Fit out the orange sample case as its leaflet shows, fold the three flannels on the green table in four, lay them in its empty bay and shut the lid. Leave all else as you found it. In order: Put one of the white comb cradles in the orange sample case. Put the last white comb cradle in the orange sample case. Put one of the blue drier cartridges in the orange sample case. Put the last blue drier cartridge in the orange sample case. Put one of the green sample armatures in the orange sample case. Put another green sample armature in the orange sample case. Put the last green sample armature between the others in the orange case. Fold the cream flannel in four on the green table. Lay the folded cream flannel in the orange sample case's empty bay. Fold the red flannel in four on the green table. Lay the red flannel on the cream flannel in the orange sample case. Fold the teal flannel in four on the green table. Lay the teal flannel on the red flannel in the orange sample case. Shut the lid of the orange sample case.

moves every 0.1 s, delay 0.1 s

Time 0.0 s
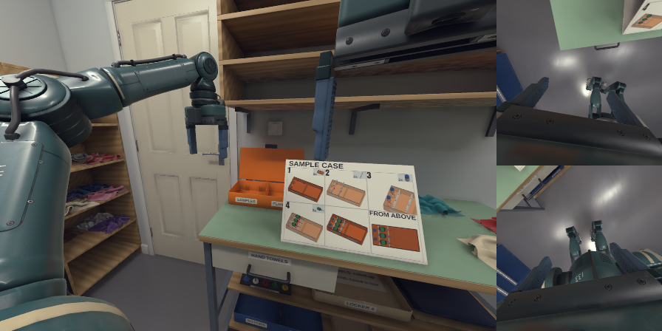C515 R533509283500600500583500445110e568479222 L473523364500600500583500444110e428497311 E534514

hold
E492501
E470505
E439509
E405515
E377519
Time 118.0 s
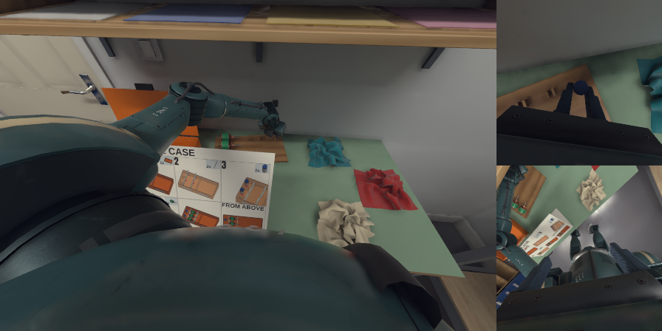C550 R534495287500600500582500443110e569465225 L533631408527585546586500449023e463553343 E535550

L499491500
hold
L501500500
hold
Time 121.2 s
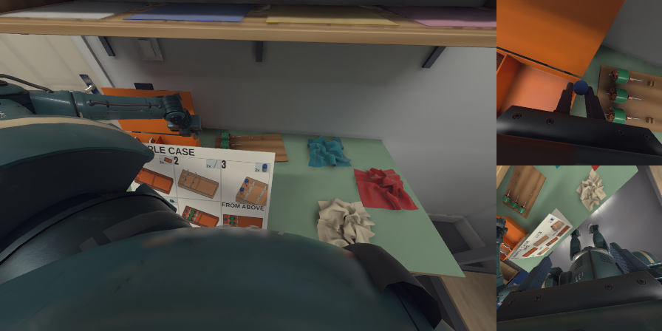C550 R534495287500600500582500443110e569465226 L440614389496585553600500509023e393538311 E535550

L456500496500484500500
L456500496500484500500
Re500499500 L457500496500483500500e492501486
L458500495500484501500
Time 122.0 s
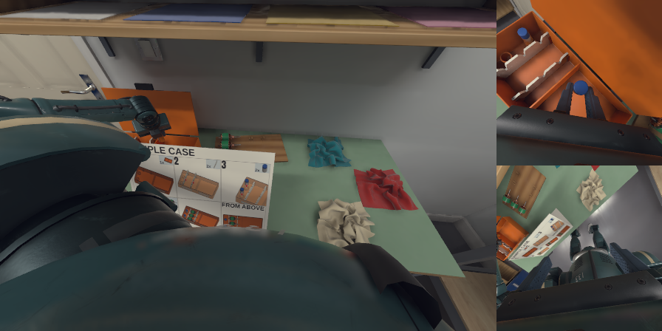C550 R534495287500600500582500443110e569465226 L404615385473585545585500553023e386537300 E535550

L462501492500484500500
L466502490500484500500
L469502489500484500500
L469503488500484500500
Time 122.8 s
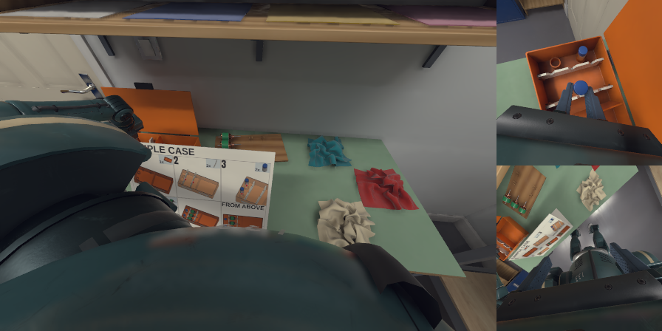C550 R534495287500600500582500443110e568465226 L378616377457586529555499584023e385537296 E535550

L469503488499483500500e500501501
L471503488499484500500e500501502
Re500499500 L475505492500487501500e501501503
L479508496501491504500
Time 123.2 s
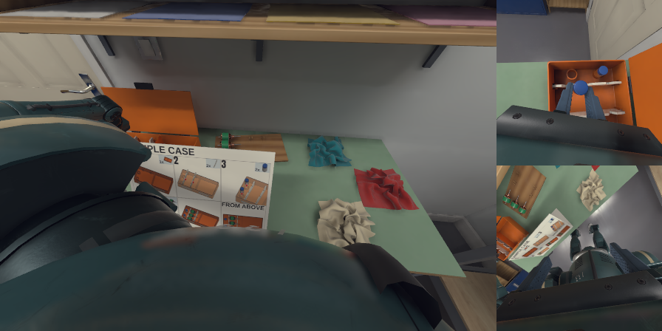C550 R534495287500600500583500444110e568465226 L364618373451586516532500595023e385537297 E535550

L481509498502493505500
L482510498502494505500
L487510499501496504500
L494512500501499504500
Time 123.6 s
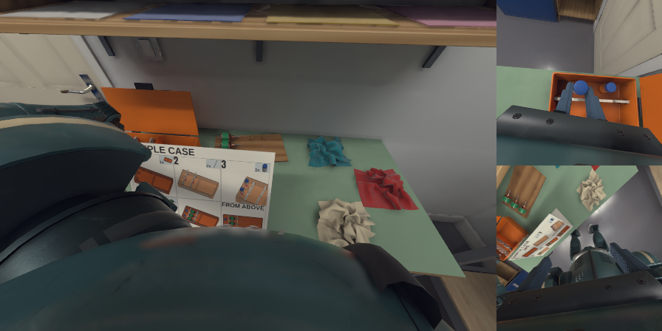C550 R534495287500600500582500443110e568465226 L357622372445582514524500597023e386538299 E535550

L497512500501500504500
L498512499501500503500
L498507499
hold
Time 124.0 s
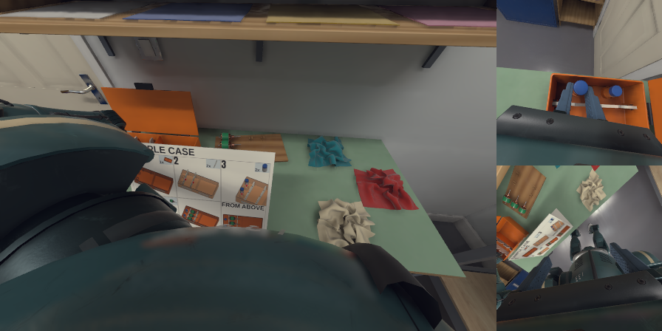C550 R534495287500600500582500443110e568465226 L356626371441580514523500597023e388538303 E535550

L500500500
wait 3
L501503501500500501500
L502505501
L502506501500500501500
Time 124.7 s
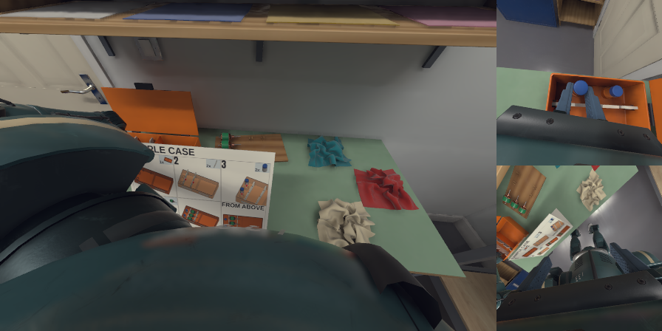C550 R534495287500600500582500443110e568465226 L356627372441579514523500597023e389538305 E535550

L502506501
L501505501
L501504500
L500503500
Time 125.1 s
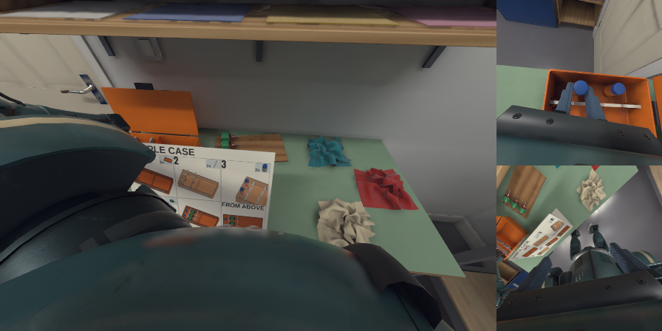C550 R534495287500600500582500443110e568465226 L357629372440579514523500597023e390539306 E535550

L500502500
L501502500
L501503500
L501504500500501498500
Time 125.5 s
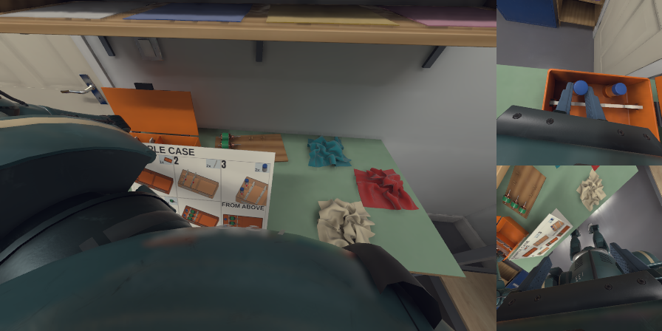C550 R534495287500600500582500443110e568465226 L357630372440579514523500597023e390539307 E535550

hold
L501502501
hold
hold
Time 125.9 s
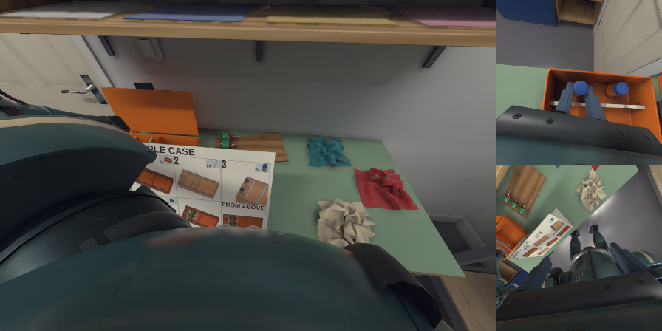C550 R534495287500600500582500443110e568465226 L357631372441580514524500597023e390539307 E535550

L501501501499500498500
L501501501499500497500
L500502501499500496500
L500502500499500496500
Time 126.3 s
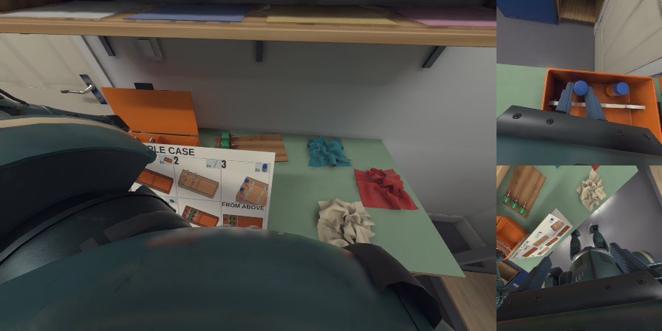C550 R534495287500600500582500443110e568465226 L356632372443581513523500597023e390539307 E535550

L500502500499500496500
L500501501500500496500
L500502501500500496500
L500502500499500496500
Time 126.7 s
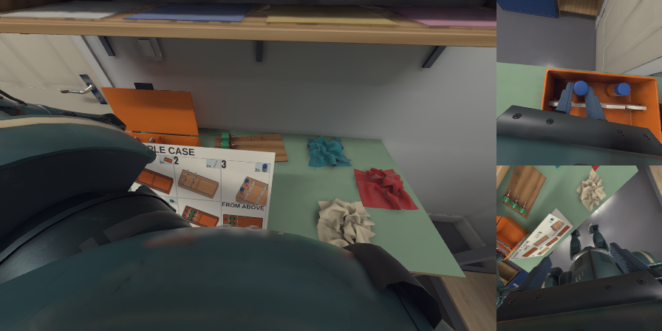C550 R534495287500600500582500443110e568465226 L356632372447584513523500597023e390539307 E535550

L500503500499500497500
L500503501499500497500
L500503501
L501503500
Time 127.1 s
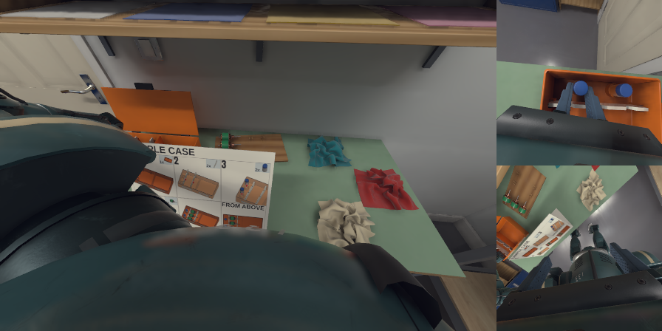C550 R534495287500600500582500443110e568465226 L356633372451587511523500597023e391539308 E535550

L501503500
L501503500
L501503500
L501504500
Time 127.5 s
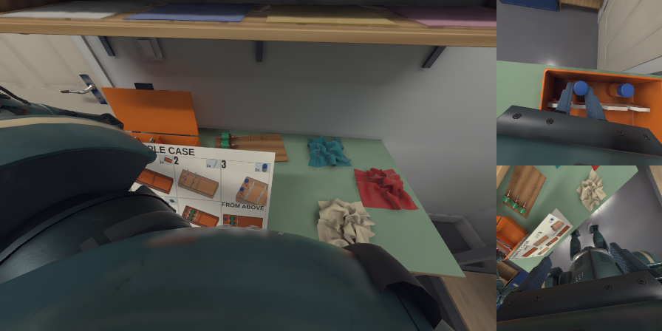C550 R534495287500600500582500443110e568465226 L356634372451586512523500597023e391539309 E535550

L501505500
hold
Le502498504
hold
hold
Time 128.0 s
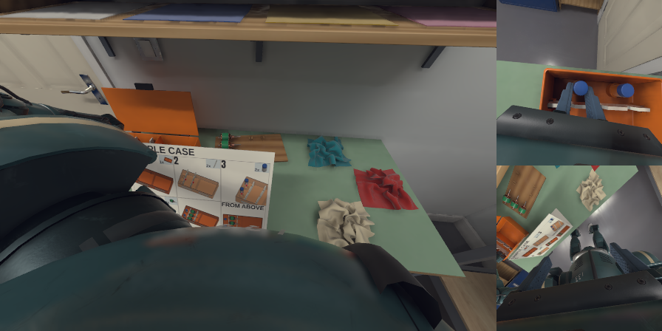C550 R534495287500600500583500444110e568465226 L355634372450586512523500597023e391539309 E535550

L501503500
L501502500500500499510
hold
hold
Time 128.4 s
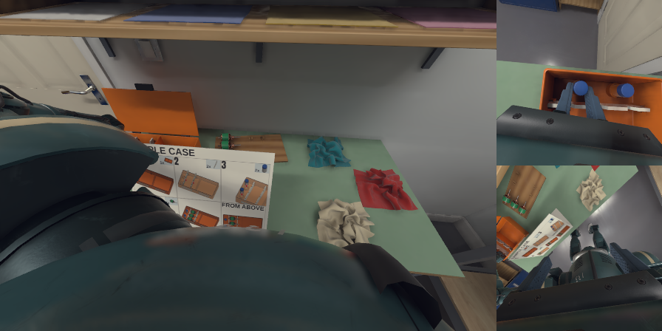C550 R534496287500600500582500443110e569465226 L356635372451586512523500597024e391539309 E535550

hold
hold
hold
hold
hold
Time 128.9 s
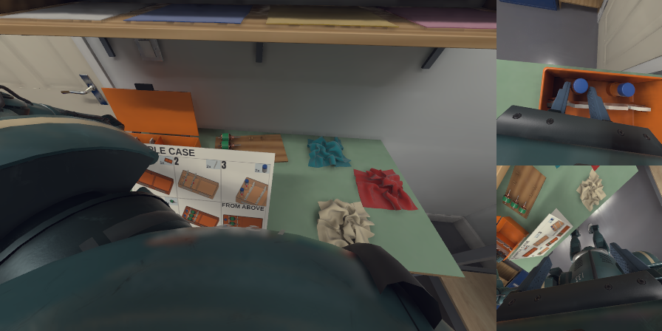C550 R534495287500600500582500443110e569465225 L356635372451586512523500597033e391539309 E535550

L501493500
L502488500
L502485500
L502485499
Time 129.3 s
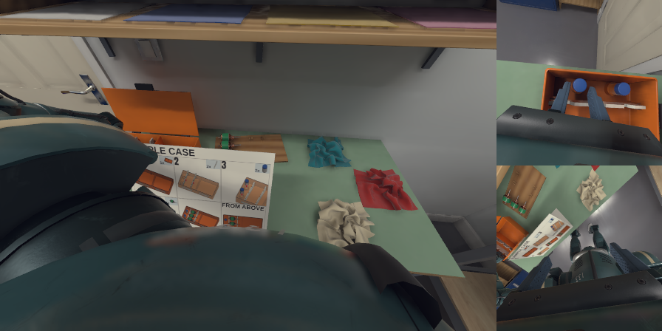C550 R534495287500600500583500443110e569465225 L357632372451586512523500597033e390539307 E535550

L502485499
L503486500
L511486503499500497500
L519487506499499495503
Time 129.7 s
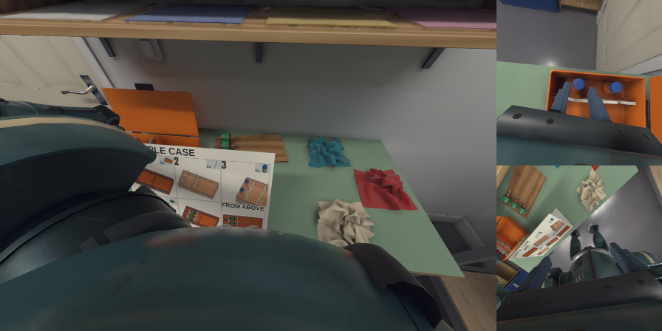C550 R534495287500600500582500443110e569465226 L359625372452587511523500597033e388537303 E535550

L523488507499498494500
L524488507498498494500
L524487507498498494500
L523488507499498494500
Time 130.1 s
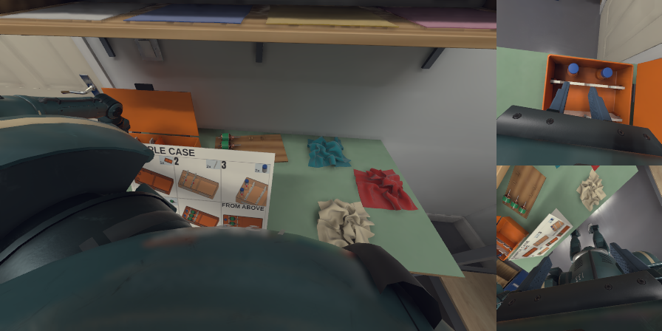C550 R534495287500600500582500443110e569465225 L367620375459591509521500598036e388537303 E535550

L514493504499499496500
L506497502
L500500500
hold
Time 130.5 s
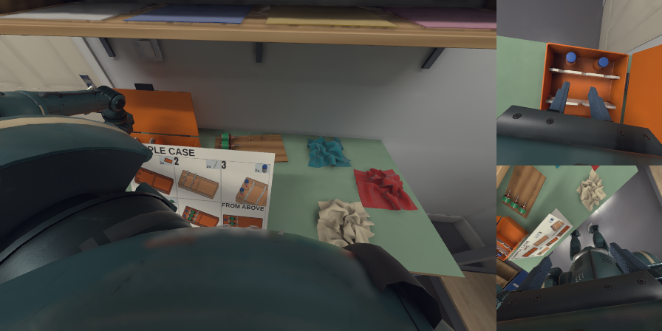C550 R534495287500600500583500443110e569465225 L372618377463593507520500598036e388537304 E535550

hold
hold
L506500501499507499503
L513500502497515498500
L516499502497518498500
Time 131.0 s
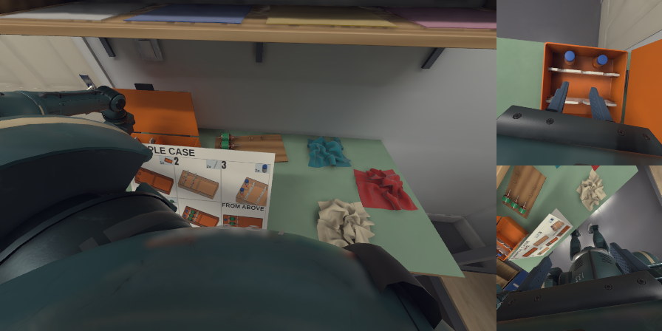C550 R534495287500600500582500443110e569465225 L375618377465593509530502595039e388537303 E535550

L516499502497518498500
L516500501496518497500
L516500501496518497503
L516499502496518497500
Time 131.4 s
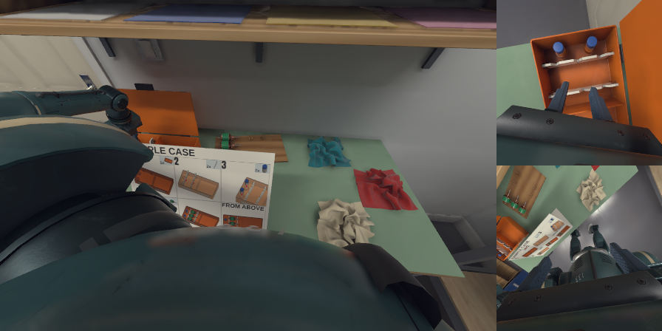C550 R534495287500600500582500443110e569465225 L382617377471595513554504584042e387537302 E535550

L516499502497518497500
L517500502497519497500
L516500501496518498500
L517499501496518498500
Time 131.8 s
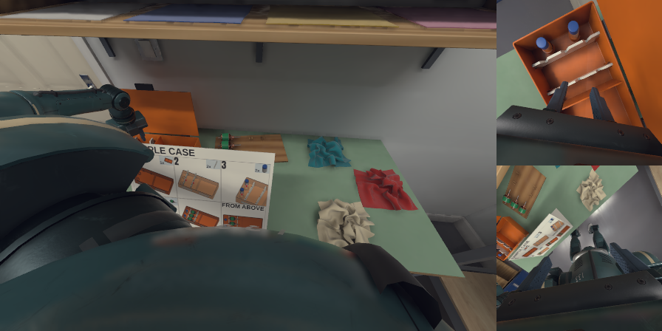C550 R534495287500600500582500443110e569465226 L388617378478596516574506567042e387537301 E535550

L517499501496518497503
L516499501497518497500e499503500
L516500501497518497504e500503501
L516500501496518498500e501502503
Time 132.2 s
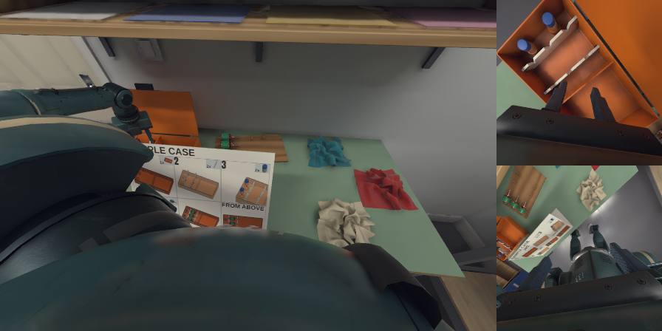C550 R534495287500600500582500443110e569465226 L394616378485598516587505548046e387536301 E535550

L517499501496518498500e502500504
L517499500496518497500e502501503
L516499500496518497500
L516500500497518497500
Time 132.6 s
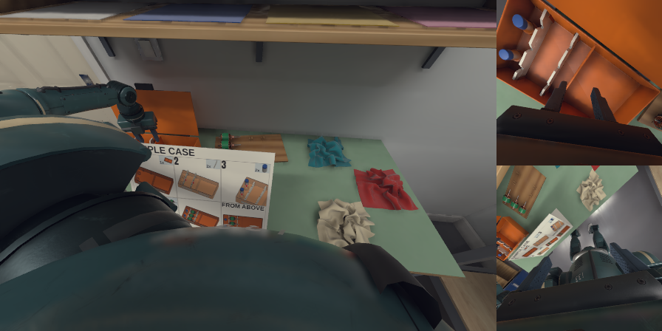C550 R534495287500600500583500443110e568465226 L401616379493599514597504523046e387537302 E535550

L517499501497518497503
L516499500496518498500
L516499500496518498500
L517500499497517501500
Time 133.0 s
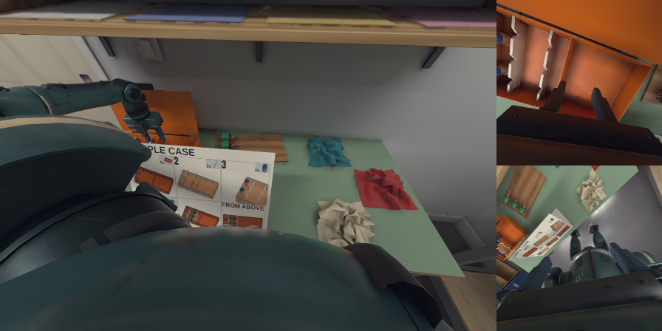C550 R534495287500600500582500443110e568465226 L408615379499600510600501497049e389537305 E535550

L518500499498517504500
L519500500498517505500
L519500500498517505500
L519500499498517505500
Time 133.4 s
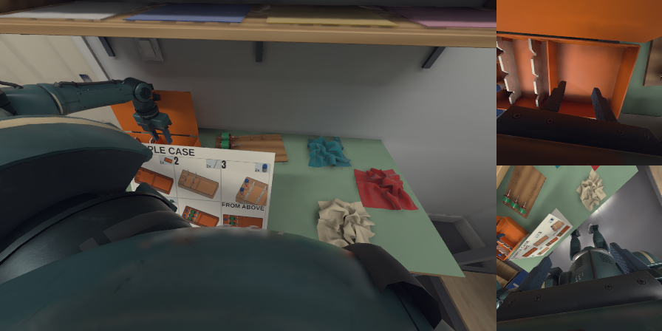C550 R534495287500600500582500443110e568465226 L416615379496600507596506472049e390537308 E535550

L518500499498516505500
L518500499498516505500
L518500500498516505500
L519500499498517505500
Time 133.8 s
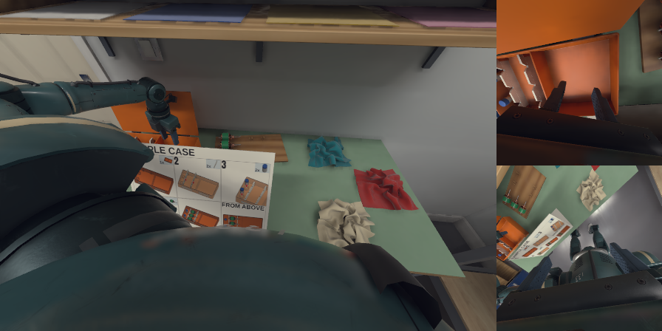C550 R534495287500600500582500443110e568465226 L424615378490599506584512447049e394538313 E535550

L519500500498517506500
L519500499498517505500
L519500500498517505500
L519500500498516505500
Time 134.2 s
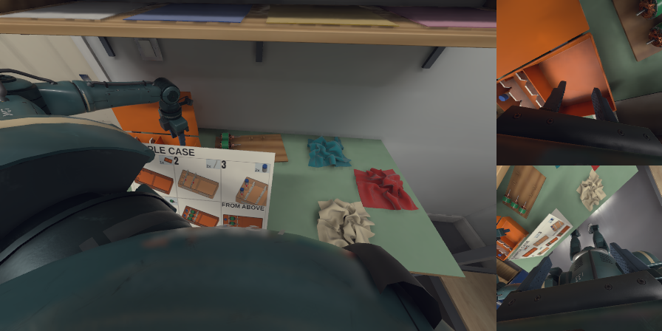C550 R534495287500600500582500443110e568465225 L431615378485599507570516430049e396539316 E535550

L519500500498516506500
L519500500498517505500
L519500499498517505503
L519499500498517505500e511498513
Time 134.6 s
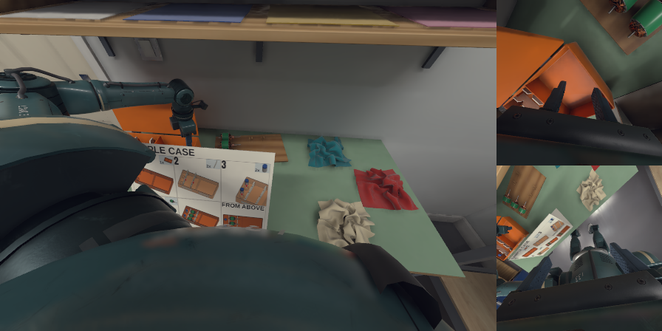C550 R534495287500600500582500443110e568465225 L440615378478597509547518414052e401540322 E535550

L519499500498516505500
L519499501498517505500
L519501499498517506500
L519500500498516506500
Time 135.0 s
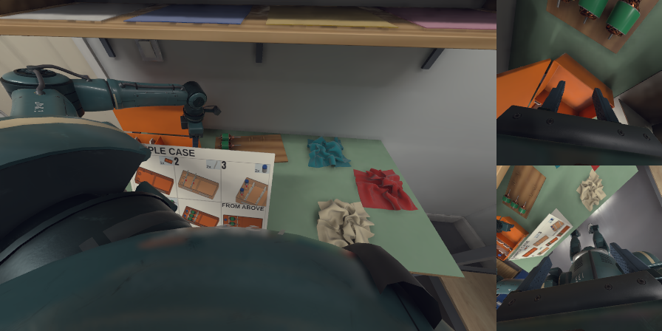C550 R534496287500600500582500443110e569465225 L448616377474596512523519404052e406540326 E535550

L520500500498515505500
L522504499500510503500
L523508498503504501500
L525511498504500500500
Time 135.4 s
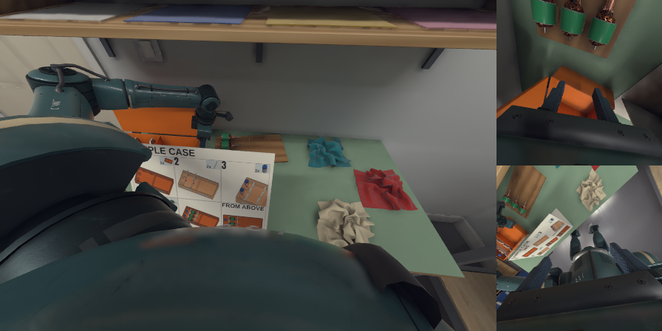C550 R534496287500600500582500443110e569465225 L456617377471594517507520402052e412541331 E535550

L525511498504500500500
L525511498504500500500
L525510498504500500500e519502511
L525510498504499500500
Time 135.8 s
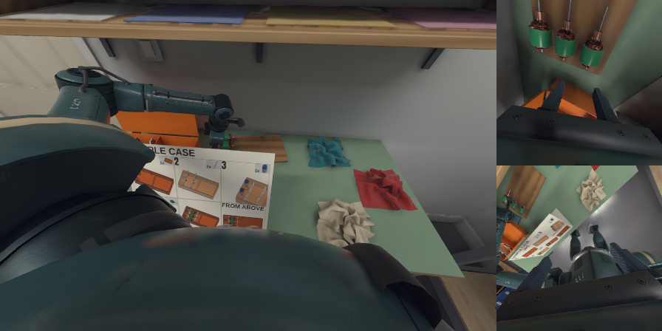C550 R534496287500600500582500443110e569465225 L465621376471593521508524403052e417543334 E535550

L526509499504500500500
L525511498504500500500
L523510498504500500500
L515506498
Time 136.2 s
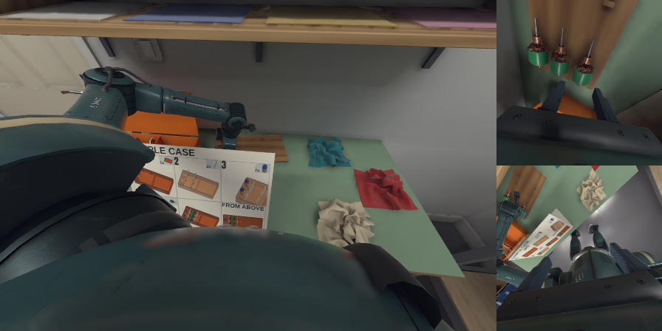C550 R534495287500600500583500443110e569465225 L476625376470592526508530405052e426544339 E535550

L506502499
hold
hold
L498505502499500500500
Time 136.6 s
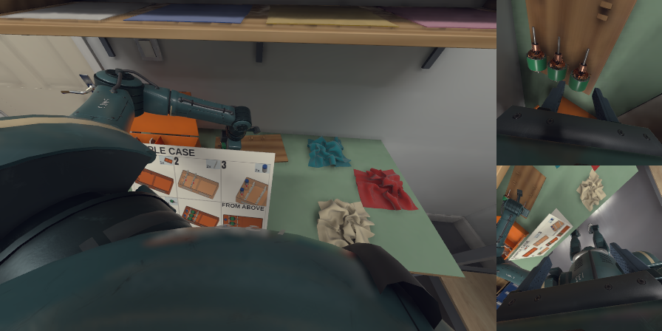C550 R534495287500600500583500443110e569465225 L478626375470591527508531405052e430546340 E535550

L495511504498500500497
L494514505497500500500
L495514505
L496512504499501500500
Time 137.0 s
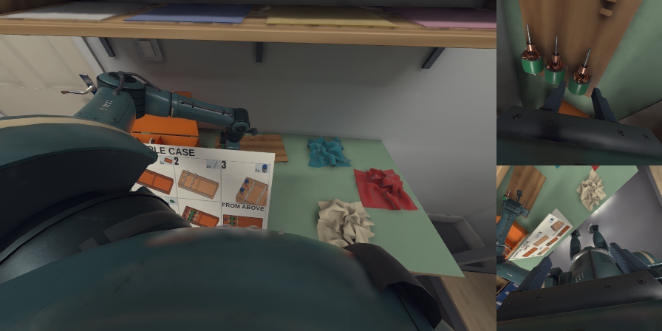C550 R534495287500600500583500443110e569465225 L476631377470592525508528404049e430548340 E535550

L497510502
L497508501
L498508502
L498508503
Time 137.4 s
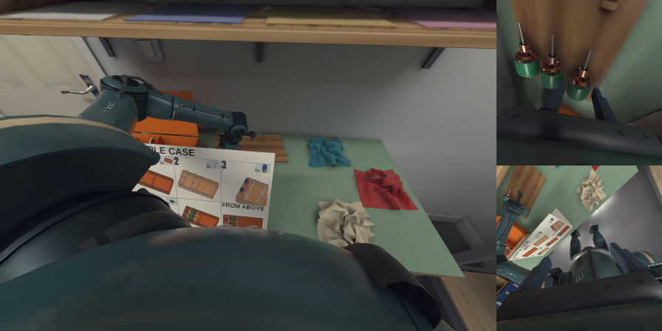C550 R534495287500600500582500443110e569465225 L475635378470592525507528404049e430549340 E535550

L497507502
L498505501
hold
hold
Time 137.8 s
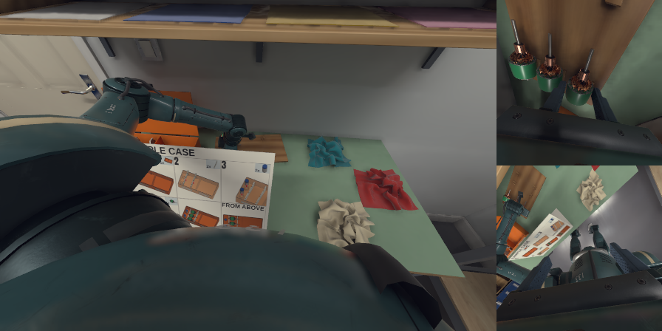C550 R534495287500600500582500443110e569465225 L475637379470592525507528404049e431550340 E535550

hold
L500500500500500500460
L500500500500500500460
L500500500499500500460
L500500500500500500490
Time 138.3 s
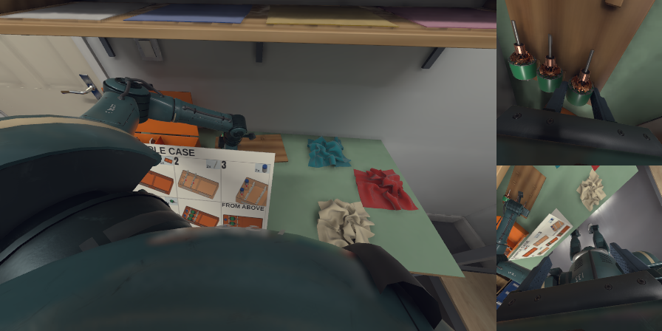C550 R534495287500600500582500443110e569465225 L475637379470592525507528404044e431550340 E535550

L500500500500500500490
L500500500500500499490
hold
hold
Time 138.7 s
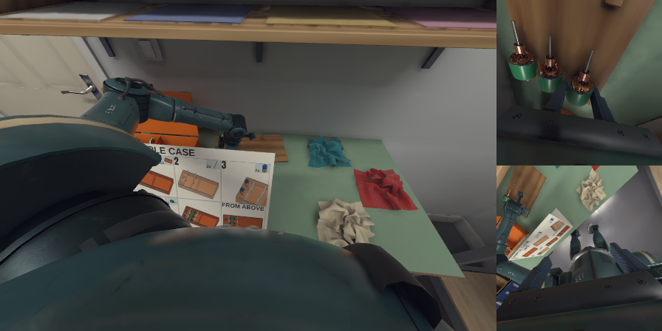C550 R534495287500600500583500443110e569465225 L475637379471592524507527404043e430550340 E535550

hold
hold
L500496499
L500492498
L501488499
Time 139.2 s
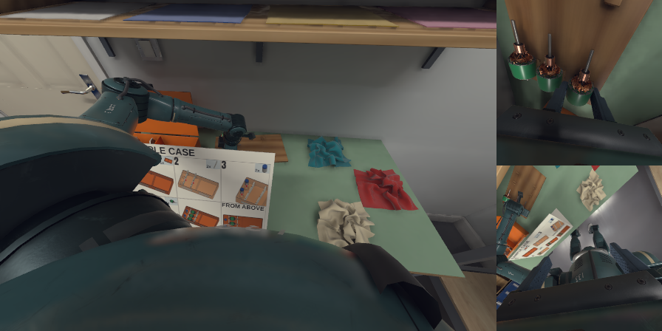C550 R534495287500600500583500443110e569465225 L474636378471593524507527404043e430550339 E535550

L501488498
L501488498
L501489499
L501492500
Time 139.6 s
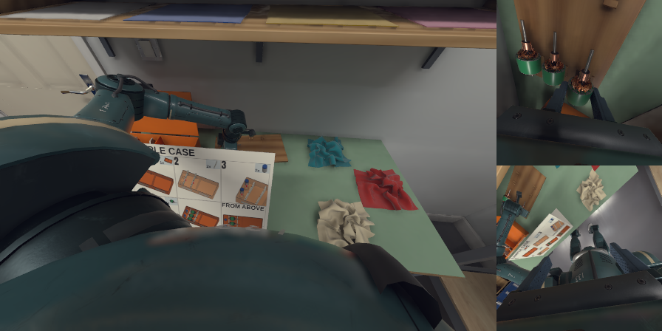C550 R534495287500600500582500443110e569465225 L475631377471593524507527404043e428548339 E535550

hold
hold
hold
L495488497
L490477495
